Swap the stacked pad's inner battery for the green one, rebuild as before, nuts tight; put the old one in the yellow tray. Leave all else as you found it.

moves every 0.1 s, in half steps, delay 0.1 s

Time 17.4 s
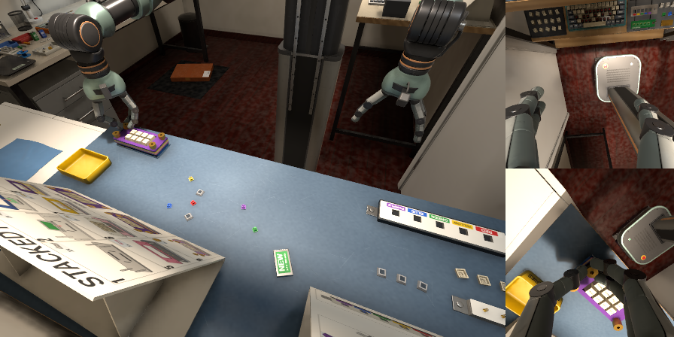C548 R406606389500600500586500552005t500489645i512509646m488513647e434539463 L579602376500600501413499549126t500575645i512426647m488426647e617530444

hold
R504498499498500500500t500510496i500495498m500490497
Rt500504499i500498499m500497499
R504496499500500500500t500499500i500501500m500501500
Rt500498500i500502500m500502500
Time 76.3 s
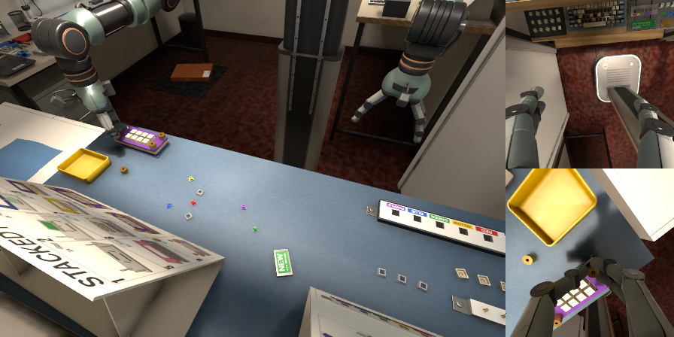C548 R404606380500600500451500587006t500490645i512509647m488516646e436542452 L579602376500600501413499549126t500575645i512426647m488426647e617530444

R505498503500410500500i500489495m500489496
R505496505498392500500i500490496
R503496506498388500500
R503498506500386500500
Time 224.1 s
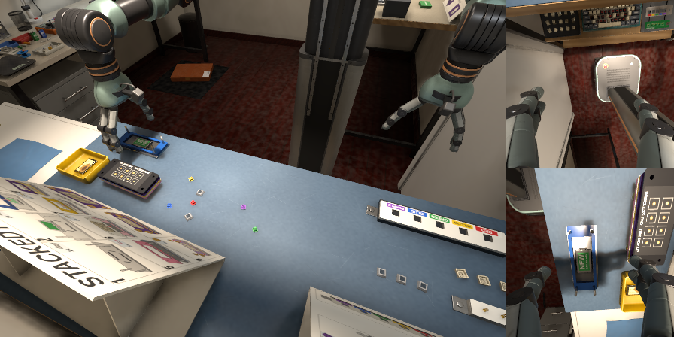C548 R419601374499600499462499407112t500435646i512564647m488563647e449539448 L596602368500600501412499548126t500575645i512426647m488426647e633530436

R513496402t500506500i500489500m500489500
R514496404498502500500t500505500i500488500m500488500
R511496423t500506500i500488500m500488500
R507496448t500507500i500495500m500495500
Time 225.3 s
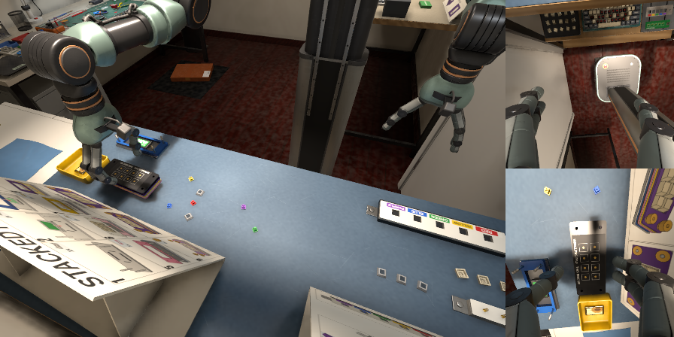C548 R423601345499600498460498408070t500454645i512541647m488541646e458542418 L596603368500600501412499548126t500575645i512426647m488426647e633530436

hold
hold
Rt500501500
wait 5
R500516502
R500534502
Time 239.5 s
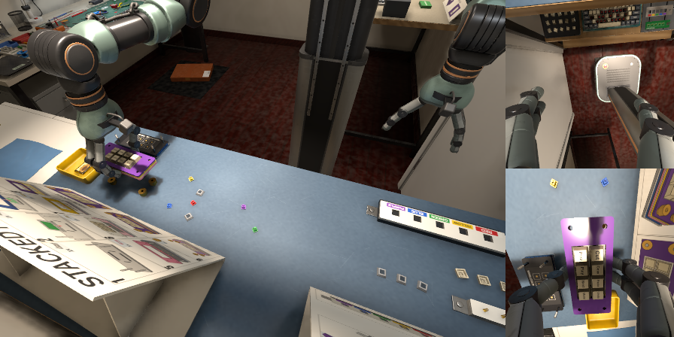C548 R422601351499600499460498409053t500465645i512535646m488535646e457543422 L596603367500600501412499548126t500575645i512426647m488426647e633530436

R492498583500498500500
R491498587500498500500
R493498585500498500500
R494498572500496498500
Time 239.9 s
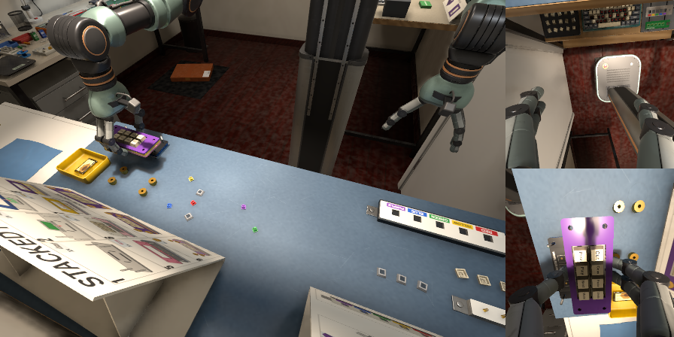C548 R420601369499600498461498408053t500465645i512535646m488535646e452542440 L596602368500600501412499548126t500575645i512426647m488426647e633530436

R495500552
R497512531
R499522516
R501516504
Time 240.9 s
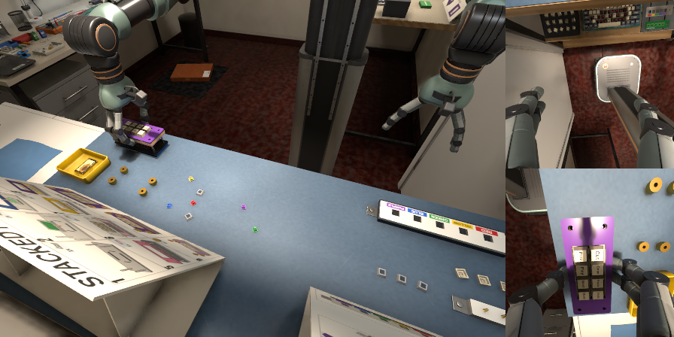C548 R419605379500600498463498407053t500465645i512535646m488535646e448537453 L596602368500600501412499548126t500575645i512426647m488426647e633530436

R500502500
hold
R502502500
R502506502
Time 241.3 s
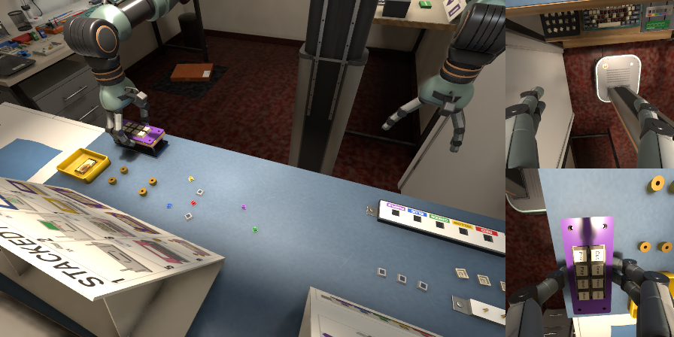C548 R419606379500600498463498407053t500465645i512535646m488535646e448538453 L596602368500600501412499548126t500575645i512426647m488426647e633530436

R502506502
R502506502
R502506502
R502506502
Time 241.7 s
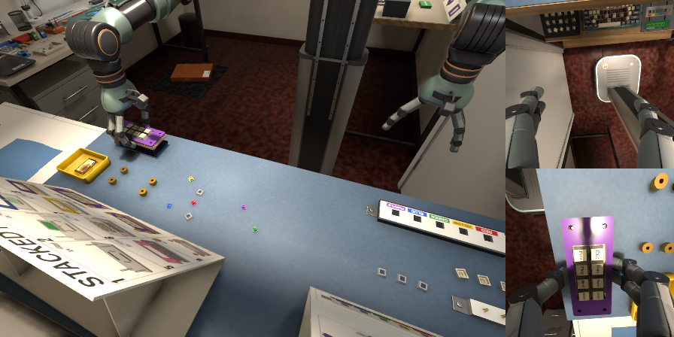C548 R419607379500600498463498407053t500465645i512535646m488535646e449538453 L596602368500600501412499548126t500575645i512426647m488426647e633530436

R500506502
R500506502
R502506502
R502506502
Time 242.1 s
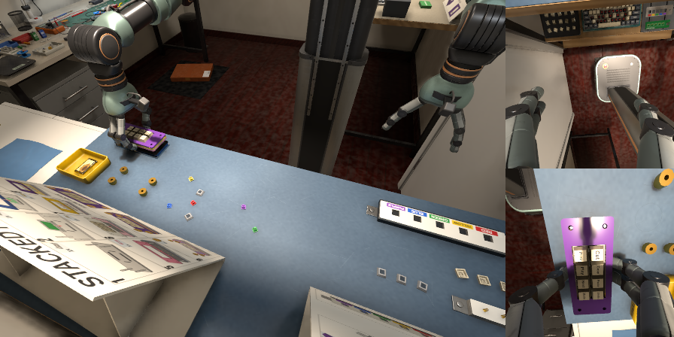C548 R419609379500600498463498407053t500465645i512535646m488535646e449539452 L596602368500600501412499548126t500575645i512426647m488426647e633530436

hold
hold
hold
R500504502
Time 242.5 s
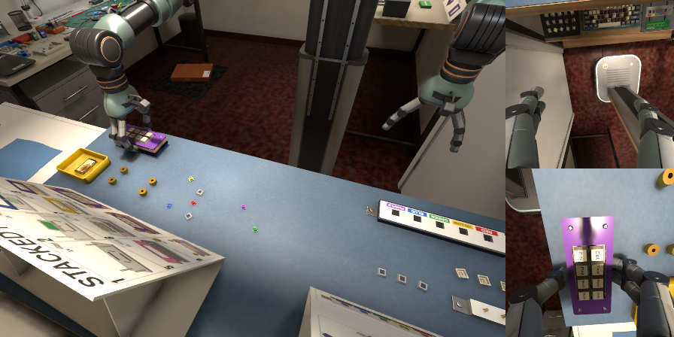C548 R419610379500600498463498407053t500465645i512535646m488535646e450539452 L596603368500600501412499548126t500575645i512426647m488426647e633530436

R502510502
R502508502
hold
hold
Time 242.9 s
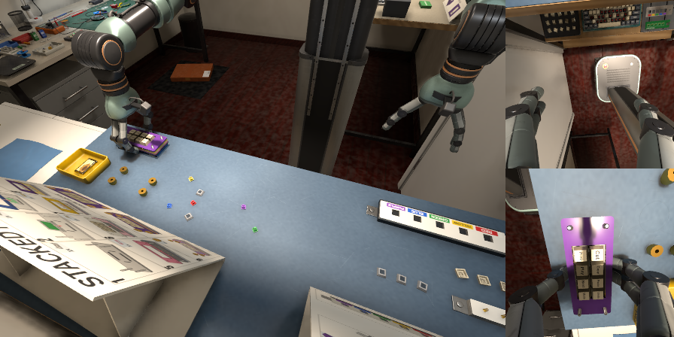C548 R419612379500600498463498407053t500465645i512535646m488535646e451540451 L596602368500600501412499548126t500575645i512426647m488426647e633530436

Rt500510498i500491499m500491499
Rt500503500i500497500m500497500
Rt500499500i500501500m500501500
Rt500498500i500502500m500502500
Rt500497500i500503500m500503500
Rt500496500i500504500m500504500
Rt500494500i500506500m500506500
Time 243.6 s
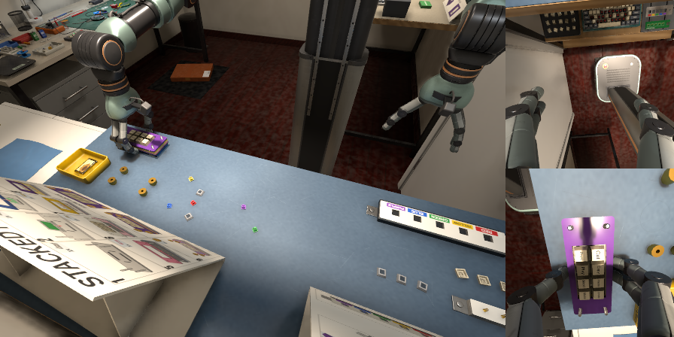C548 R419612379500600498463498407058t500462645i512538647m488538647e451540452 L596603368500600501412499548126t500575645i512426647m488426647e633530436

Ri500504500m500504500
hold
Rt500498500
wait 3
R502478500
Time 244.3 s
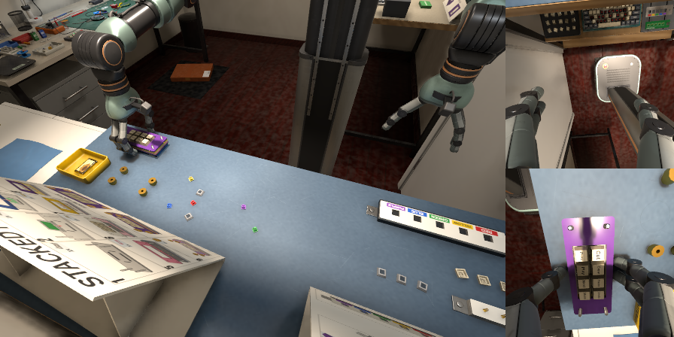C548 R419612379500600498463498407068t500457645i512542647m488542647e451540452 L596602368500600501412499548126t500575645i512426647m488426647e633530436

R502460500
R500456502
R500462502
R500476502
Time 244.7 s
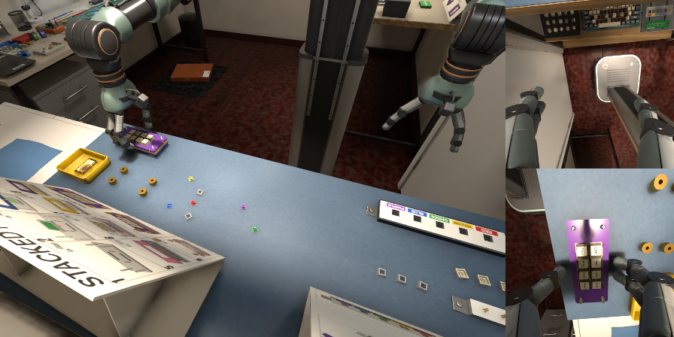C548 R419606379500600498463498407068t500456645i512542647m488542647e448538453 L596602368500600501412499548126t500575645i512426647m488426647e633530436

hold
R502498500
R502498500
hold
hold
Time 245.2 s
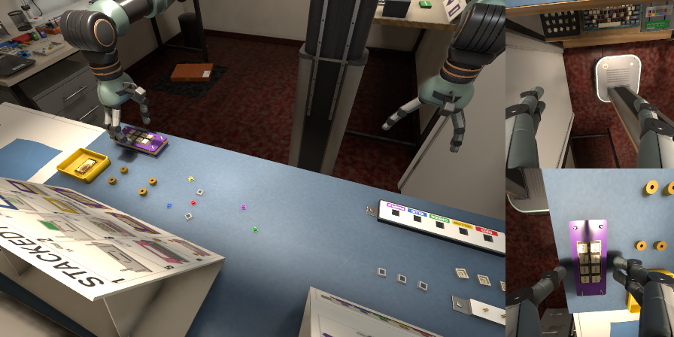C548 R419603379500600498463498407068t500456645i512542647m488542647e447537454 L596602368500600501412499548126t500575645i512426647m488426647e633530436

R499486496500492500500t500509500i500492500m500492500
R498474490500480500500t500512500i500488500m500488500
R495480474500454500500t500512500i500488500m500488500
R493490459502426502500t500512500i500488500m500488500
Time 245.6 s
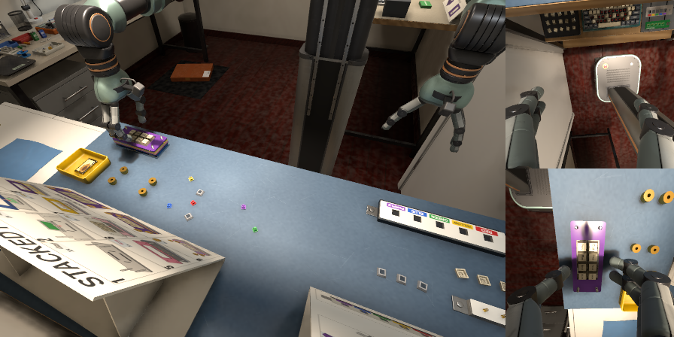C548 R418600377500600498473498404053t500465646i512534647m488534647e446536453 L596602368500600501412499548126t500575645i512426647m488426647e633530436

R491498449502408502500t500512500i500488500m500488500
R489498447500404502500t500512500i500488500m500488500
R489498447500402502500t500504499i500497499m500497499
R489498449500400502500t500503500i500497500m500497500
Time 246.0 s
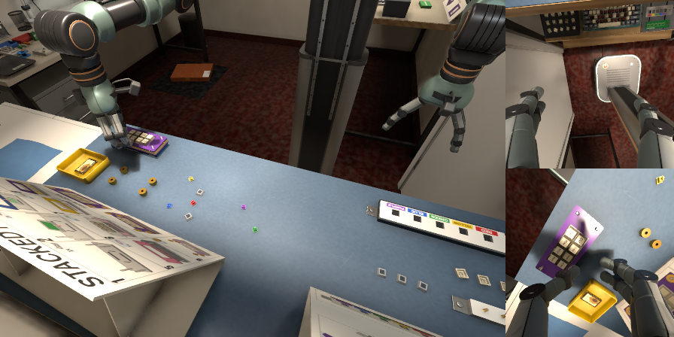C548 R416599366500600499541499409026t500478646i512521647m488521647e448539441 L596603368500600501412499548126t500575645i512426647m488426647e633530436

R492500455500408502500t500503499i500497499m500497499
R493502463502422502500t500509498i500493499m500493499
R495512472500446500500t500501500i500499500m500499500
R497522484500470500500t500504499i500496499m500496499
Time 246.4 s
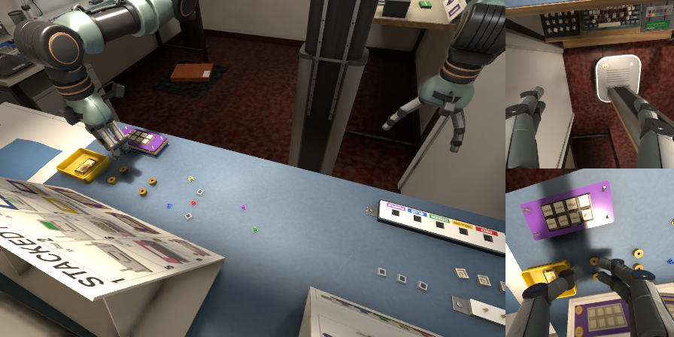C548 R414600356500600500587500451017t500483644i512517646m488517646e450540428 L596603368500600501412499548126t500575645i512426647m488426647e633530436

R501530494500488500500t500497502i500501501m500501501
R500528500t500498501
R501518504
hold
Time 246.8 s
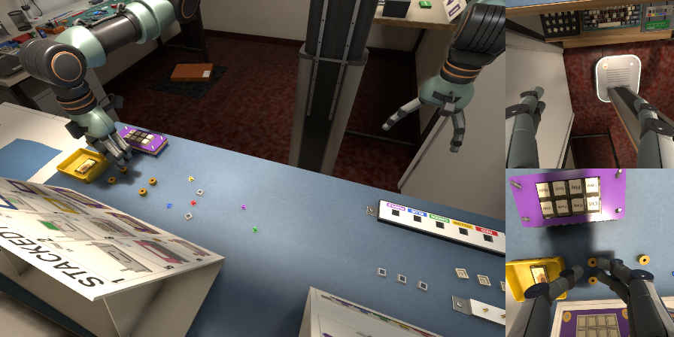C548 R413607355501600501591500459019t500482645i512518647m488518647e452540424 L596603368500600501412499548126t500575645i512426647m488426647e633530436

hold
hold
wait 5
R502514500
R504530499
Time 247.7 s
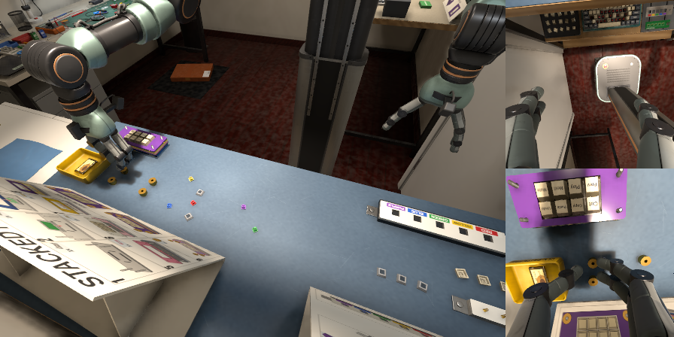C548 R413607355500600500591500459020t500481645i512518647m488518647e452540424 L596603368500600501412499548126t500575645i512426647m488426647e633530436

R504530499
R502520500
R500510500
R500502502
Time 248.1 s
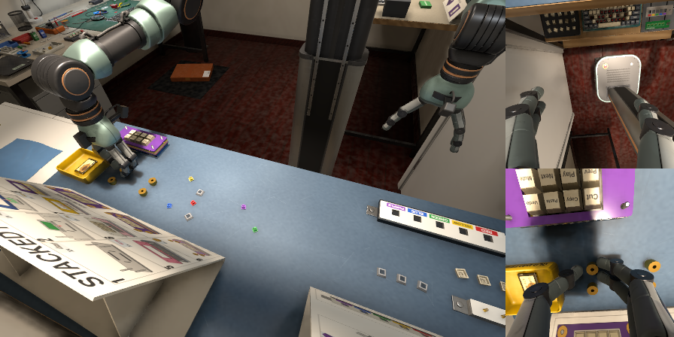C548 R414613355500600500591500459020t500481645i512518647m488518647e453541422 L596603368500600501412499548126t500575645i512426647m488426647e633530436

hold
hold
Rt500504500i500495500m500495500
Rt500505500
Rt500505500i500494500m500494500
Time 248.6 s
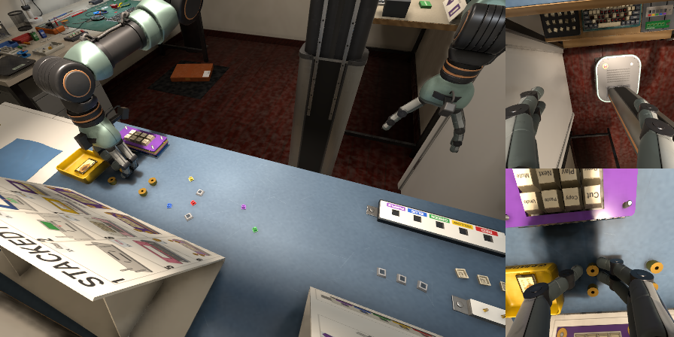C548 R414613355500600500591500459018t500482645i512517647m488517647e453541422 L596603368500600501412499548126t500575645i512426647m488426647e633530436

Rt500505500i500494500m500494500
Rt500505500i500494500m500494500
Rt500501499i500498499m500498499
Rt500507497i500495498m500495498
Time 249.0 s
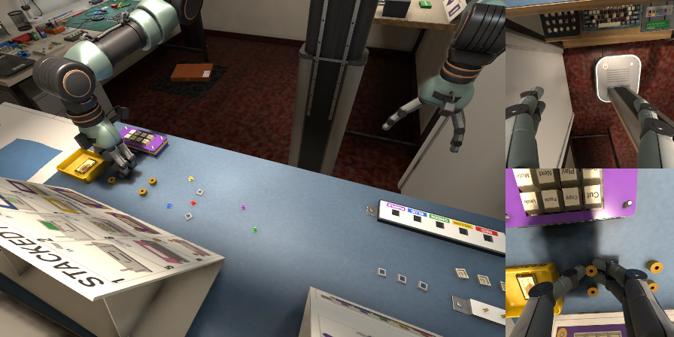C548 R414613355500600500591500459008t500486646i512512647m488512647e453541422 L596603368500600501412499548126t500575645i512426647m488426647e633530436

Rt500512494i500491496m500491496
Rt500516493i500489495m500489495
hold
Ri500488495m500488495
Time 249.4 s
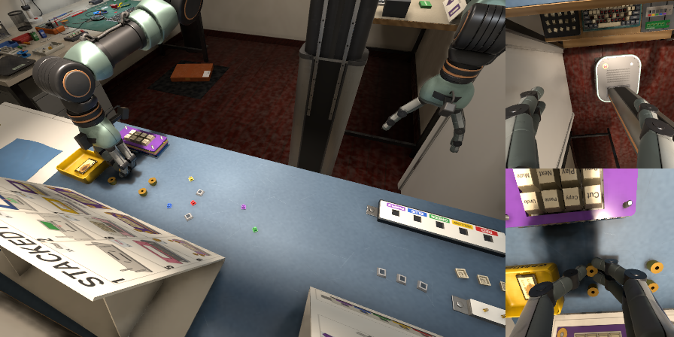C548 R414614355500600500591500459006t500488645i512511647m488511647e453541422 L596603368500600501412499548126t500575645i512426647m488426647e633530436

hold
hold
R502478502
R502458502
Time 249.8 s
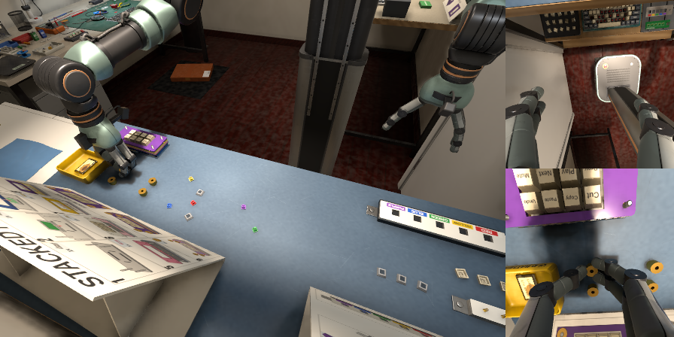C548 R414613355500600500591500459006t500488645i512511647m488511647e453541422 L596603368500600501412499548126t500575645i512426647m488426647e633530436

R500446502
R503446504500496502500
R510452510500476500500
R522464519500454500500
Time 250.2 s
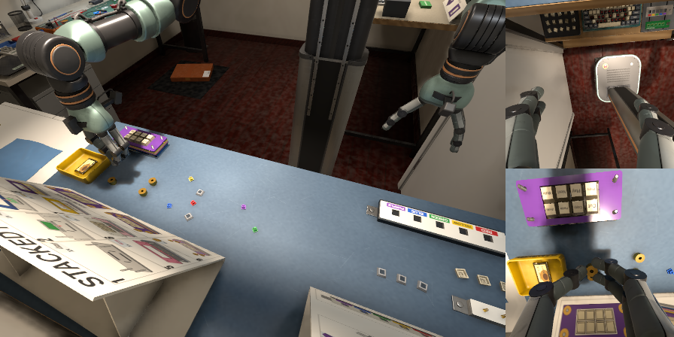C548 R414602355499600500592501462006t500488645i512511647m488511647e452540425 L596603368500600501412499548126t500575645i512426647m488426647e633530436

R533480529500426500500
R543494537500402500500
R548498540500392500500
R549498538502392500500
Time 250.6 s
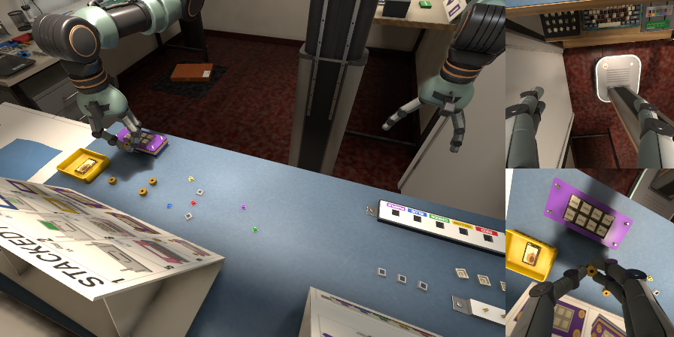C548 R422599361499600500598501522006t500488645i512511647m488511647e453542433 L596603368500600501412499548126t500575645i512426647m488426647e633530436

R542500533502404500500
R533504527500422500500
R519514517500452500500
R510522508500480498500
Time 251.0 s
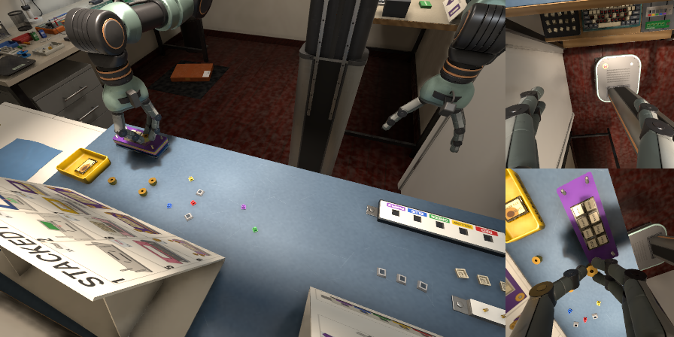C548 R430599368499600500563500577006t500488645i512511647m488511647e457544442 L596602368500600501412499548126t500575645i512426647m488426647e633530436

R503516504
hold
hold
hold
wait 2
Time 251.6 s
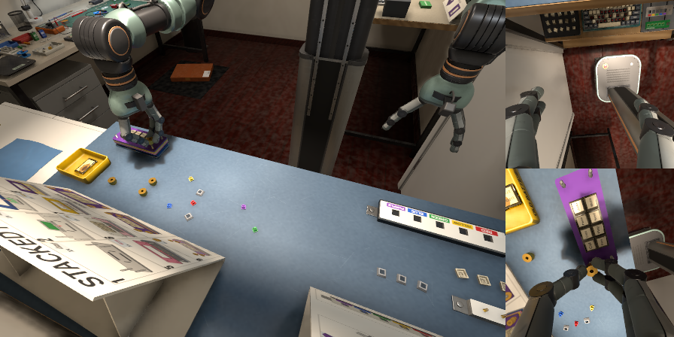C548 R431602369500600500560500580006t500488645i512511647m488511647e458544443 L596603368500600501412499548126t500575645i512426647m488426647e633530436

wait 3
R502500500
R502500500500498502500
R502502500
R502502500500500500500
R500502500
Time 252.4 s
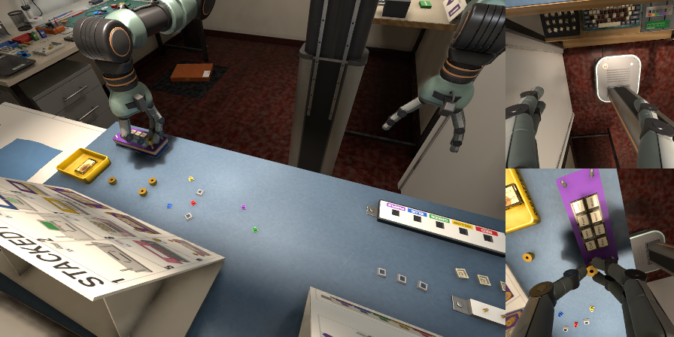C548 R431603368499600500559500580006t500488645i512511647m488511647e459545443 L596603368500600501412499548126t500575645i512426647m488426647e633530436

R500504500
R500506502
R502506502
R502504502
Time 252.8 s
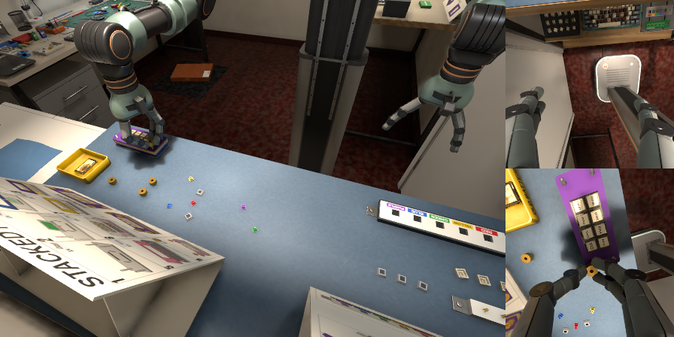C548 R430604368500600500560500580006t500488645i512511647m488511647e459545442 L596602368500600501412499548126t500575645i512426647m488426647e633530436

R502504502
R500504502
R500504500
hold
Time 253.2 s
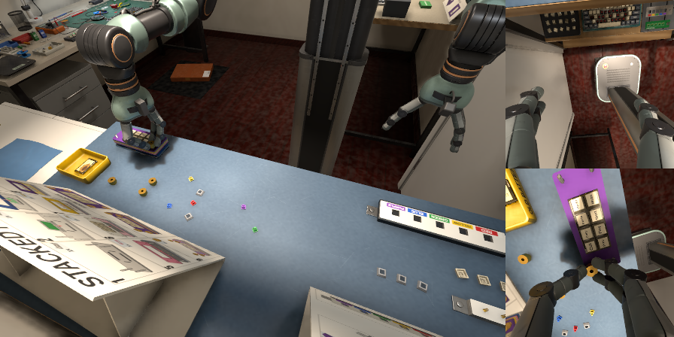C548 R431605368500600500560500580005t500488645i512511647m488511647e460545442 L596603368500600501412499548126t500575645i512426647m488426647e633530436

hold
hold
R500498502500508500500
R500498502500546500500
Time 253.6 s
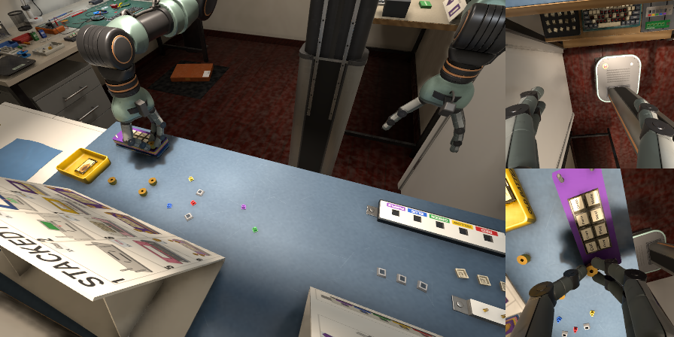C548 R431606368500600500560500580005t500488645i512511647m488511647e460545442 L596602368500600501412499548126t500575645i512426647m488426647e633530436

R500498500500586500500
R500498500500606500500
R500498500498608500500
R500498500498608502500
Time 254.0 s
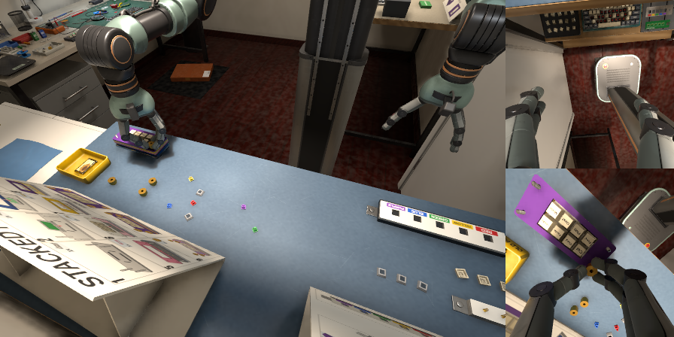C548 R430606369500600500596500528005t500488645i512510647m488511647e460545442 L596602368500600501412499548126t500575645i512426647m488426647e633530436

R500498500500606500500
R502498500500608500500
R500498500500610500500
R500498500500608500500
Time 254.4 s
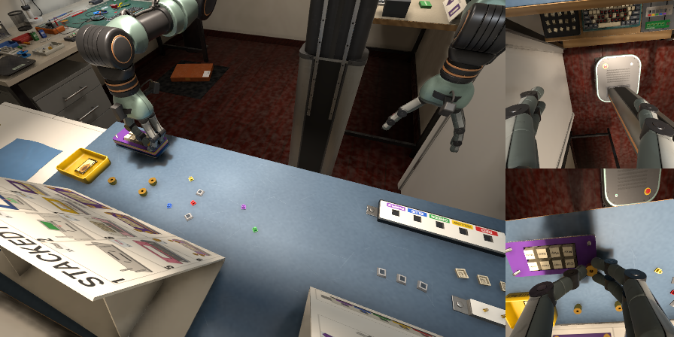C548 R430606369500600500586500449005t500488645i512510647m488510647e460545442 L596602368500600501412499548126t500575645i512426647m488426647e633530436

R500498500500610500500
R500500502500608500500
R500498502498608500500
R500498502500608500500
